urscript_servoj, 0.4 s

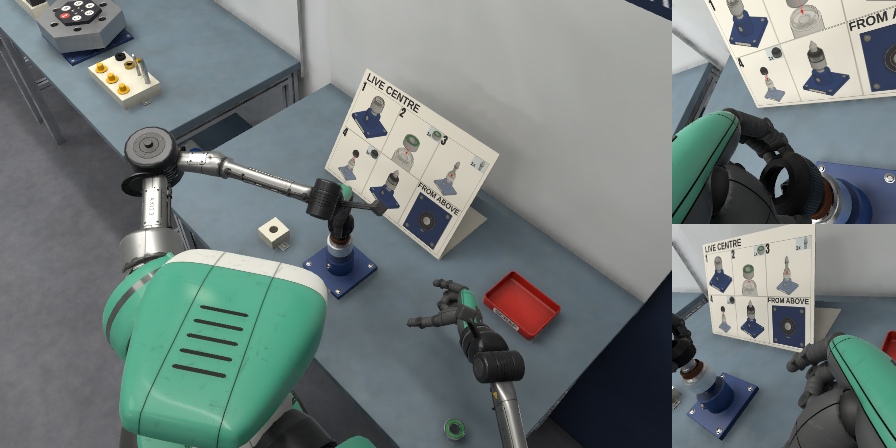R joints 52 59 -46 124 -96 42 -125, 454 -30 201, -21 79 -57, 97 25 -1, 62, tips 15 -6 124, 15 99 125, 6 44 75, -10 40 66, -21 39 59. L joints 120 62 -108 125 62 -92 100, 481 242 176, 0 0 -100, -79 -61 -1, 50, tips 15 -14 125, 24 -78 125, 6 -78 126, -10 -43 56, -22 -42 51. Torso joints 224. Base. Camera -60 -335 1170, 42 46 -78, 74 -68 0
servoj([0.9046, 1.0314, -0.7946, 2.1595, -1.6721, 0.7354, -2.1810]) # right
rq_move(89) # right
set_thumb([0.015, -0.006, 0.124]) # right
set_index([0.015, 0.099, 0.125]) # right
set_middle([0.006, 0.044, 0.075]) # right
set_ring([-0.010, 0.040, 0.066]) # right
set_little([-0.021, 0.039, 0.059]) # right
servoj([2.1020, 1.0739, -1.8881, 2.1903, 1.0884, -1.6032, 1.7527]) # left
rq_move(123) # left
set_thumb([0.015, -0.014, 0.125]) # left
set_index([0.024, -0.078, 0.125]) # left
set_middle([0.006, -0.078, 0.126]) # left
set_ring([-0.010, -0.043, 0.056]) # left
set_little([-0.022, -0.042, 0.051]) # left
set_torso([0.224])
set_base([0.000, 0.000, 0.0000])

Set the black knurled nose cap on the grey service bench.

servoj([0.9030, 1.0316, -0.7952, 2.1586, -1.6717, 0.7343, -2.1827]) # right
rq_move(88) # right
set_ring([-0.010, 0.041, 0.066]) # right
servoj([2.0978, 0.8601, -1.8369, 1.9477, 1.1643, -1.5998, 1.7105]) # left
rq_move(164) # left
set_thumb([0.018, -0.052, 0.114]) # left
set_index([0.022, -0.061, 0.122]) # left
set_middle([0.006, -0.061, 0.120]) # left
set_little([-0.021, -0.042, 0.051]) # left
